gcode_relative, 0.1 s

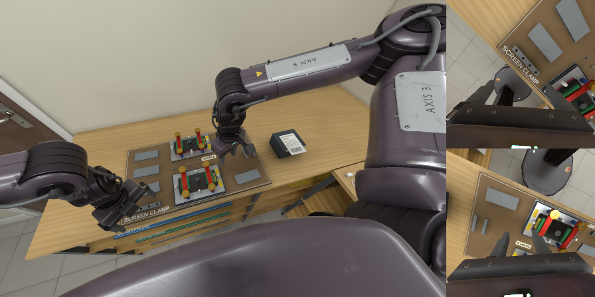R 411 -118 156, 1 0 -100, -46 89 0, 48. L 316 210 119, 0 0 -100, 68 -74 0, 110. Base. Camera 126 -20 622, 57 -16 -81, -27 -96 0

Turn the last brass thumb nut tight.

T1 G91 G1 X-4.3 Y-8.1 Z0.6 A0.1 B-0.1 C0.0 S80.9
